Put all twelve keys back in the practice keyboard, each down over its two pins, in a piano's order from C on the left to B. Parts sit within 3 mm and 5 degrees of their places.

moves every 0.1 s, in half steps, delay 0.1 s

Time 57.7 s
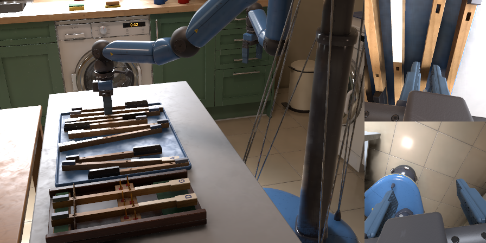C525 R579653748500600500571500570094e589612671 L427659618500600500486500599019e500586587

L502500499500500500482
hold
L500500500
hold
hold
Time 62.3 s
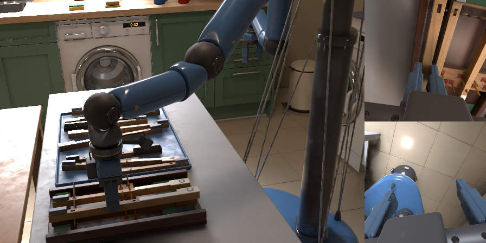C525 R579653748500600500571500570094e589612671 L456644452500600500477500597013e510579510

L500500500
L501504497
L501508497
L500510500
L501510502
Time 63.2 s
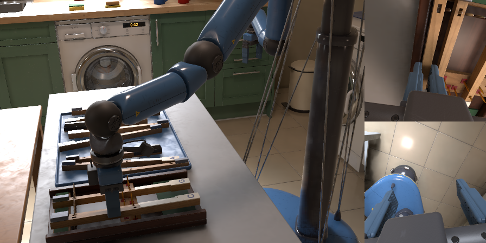C525 R579653748500600500571500570094e589612671 L456650452500600500477500597013e510578509

L500512500
L500510500
L500506500
hold
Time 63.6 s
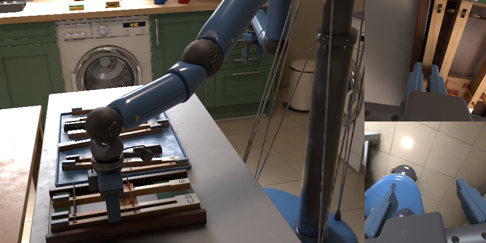C525 R579653748500600500571500570094e589612671 L456652451500600500477500597013e509577509

hold
L500500500500500500510
L500500500500500500506
hold
hold
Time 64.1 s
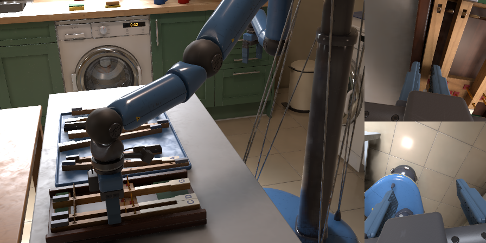C525 R579653748500600500571500570094e589612671 L456652451500600500477500597023e509577509

L501496502
L501482502
L500468504500502500500
L498468522500506500500
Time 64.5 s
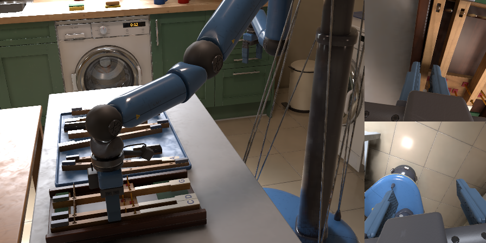C525 R579653748500600500571500570094e589612671 L456650452500600500477500597019e510578510

L499476544500514500500
L497484565500528500500
R500500500 L495490578500542500500
L497496582502550499500
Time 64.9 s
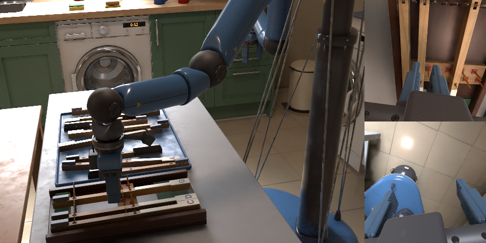C525 R579652748500600500571500570094e589612671 L456645463500600500493500600019e513586517

L497500582502552499500
L495502578500552500500
L496500575500552500500
L496500573502554499500
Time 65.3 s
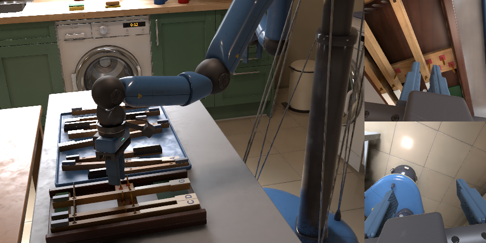C525 R579653748500600500571500570094e589612671 L455644482500600499537501593019e518597531

L497500570502554499500
L495500566500552500500
L495500566500552500500
L497500565502552499500
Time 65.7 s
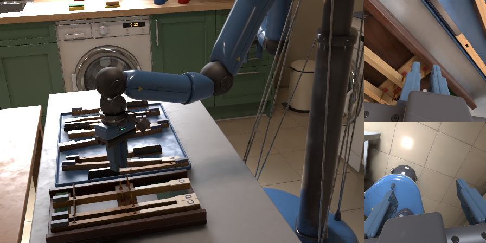C525 R579653748500600500571500570094e589612671 L454644498500600499572501570019e521601539

L497500565502552499500
L496500564500552500500
L498502563500552500500
L498504563500552500500
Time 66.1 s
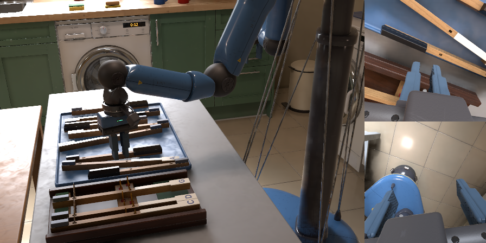C525 R579653748500600500571500570094e589612671 L453644510500600500592500540019e523603544

L495508562500552500500
L496512564502552499500
L496514564502552499500
L496516564500552500500
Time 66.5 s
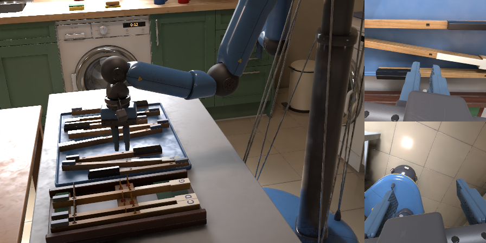C525 R579653748500600500571500570094e589612671 L452647525500600500600500501019e525605550

L496516564501550502500
L496514564501552502500
L497512565500552500500
L496508568500552500500
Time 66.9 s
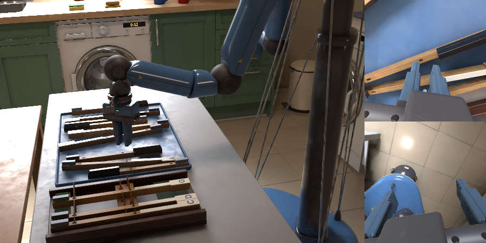C525 R579653748500600500571500570094e589612671 L451650541500600499590500457019e529607556

L496504568502552499500
L497502570502552499500
L496500573500552500500
L496500575500552500500
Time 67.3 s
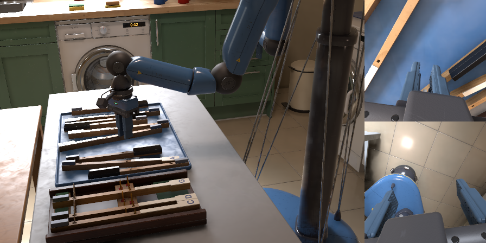C525 R579653748500600500571500570094e589612671 L451651557500600499565500424019e529607561

L497500577502550499500
L497500577502548499500
L496500575501544502500
L495500566501534502500
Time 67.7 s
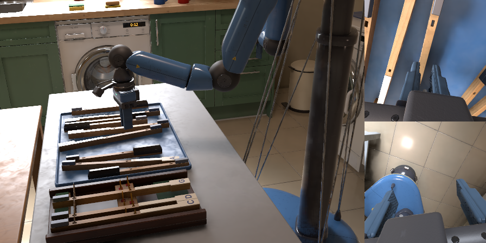C525 R579653748500600500571500570094e589612671 L450651572500600500537499407019e528607564

L497502557500524500500
L497504540502514499500
L498506526
L500504512
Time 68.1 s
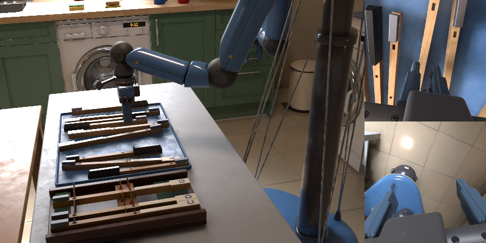C525 R579653748500600500571500570094e589612671 L449652583500600500521500402019e526606568

hold
hold
L501504497
L501510497
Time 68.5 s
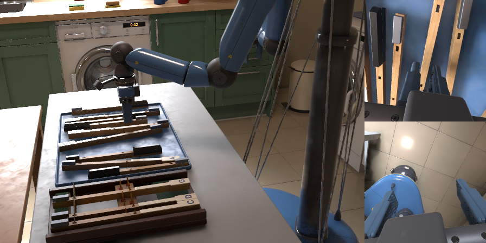C525 R579653748500600500571500570094e589612671 L449652584500600500522500402019e526606568

L502518499
L502522499
L500520500
L500518500
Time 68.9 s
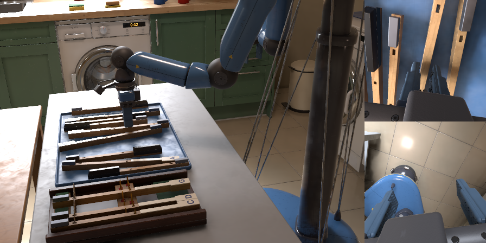C525 R579653748500600500571500570094e589612671 L449657584500600500522500402019e527607568

L500512500
L500508500
hold
hold
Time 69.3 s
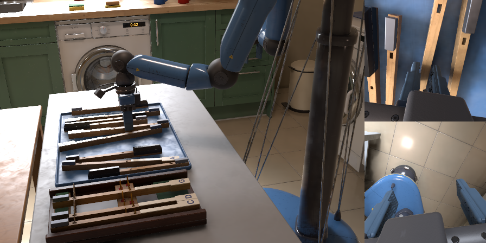C525 R579653748500600500571500570094e589612671 L449659584500600500522500402019e527607568

hold
L500500500498498501482
hold
L502500499500500500500
hold
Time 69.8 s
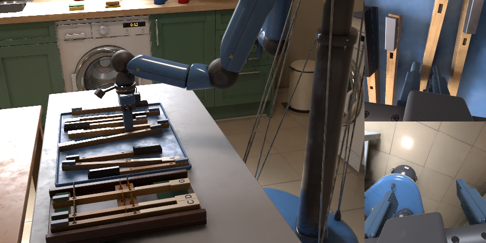C525 R579653748500600500571500570094e589612671 L449659584500600500522500403019e528607568

hold
hold
L500490500
L500476500
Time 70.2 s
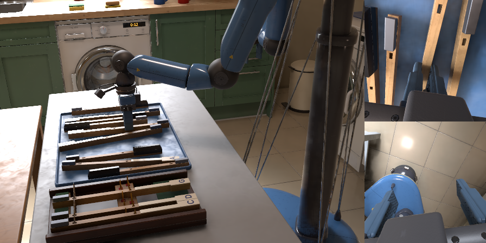C525 R579653748500600500571500570094e589612671 L449659583500600500522500402013e528607568

L500464500
L500456500
L500462488500496500500
L501476468500490500500
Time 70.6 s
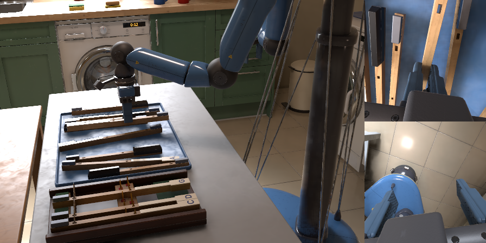C525 R579653748500600500571500570094e589612671 L449651583500600500523500403013e527606568

L502486449500478500500
L503486435500464500500
L504482427500454500500
L504478427500448500500
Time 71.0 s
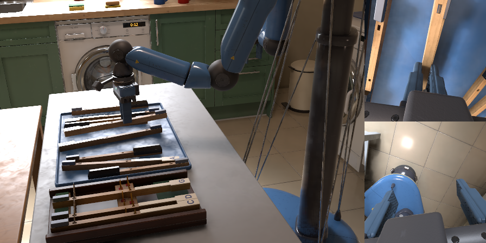C525 R579653748500600500571500570094e589612671 L450647569500600500547500412013e527607564

L501478431500448500500
L502480433500450500500
L501484436498448501500
L502490437497448499500
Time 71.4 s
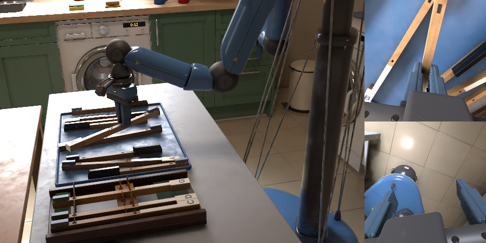C525 R579653748500600500571500570094e589612671 L450643554500600501578501438013e527607560

L503496439499448498500
L502498442500448500500
L502500442498450501500
L502498442498450501500
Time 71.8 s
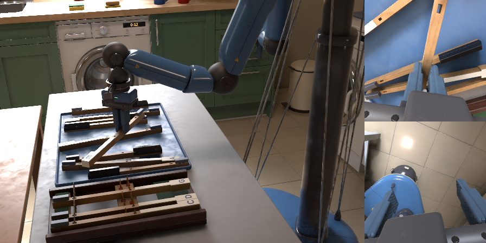C525 R579653748500600500571500570094e589612671 L451642542500600500595500469013e526606556

L501498444500448500500
L501498444500448500500
L503500443500448500500
L503500443500448500500
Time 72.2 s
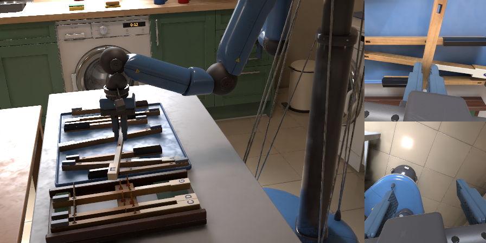C525 R579653748500600500571500570094e589612671 L451642528500600501599500514013e524605551

L501498444498450501500
L501498444497448499500
L503498443499448498500
L502498442500448500500
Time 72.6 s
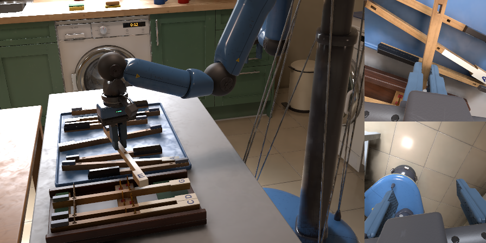C525 R579653748500600500571500570094e589612671 L452642517500600500588500548013e523604548

L501498443498448501500
L502500442500450500500
L502498442500450500500
L502498442498448501500
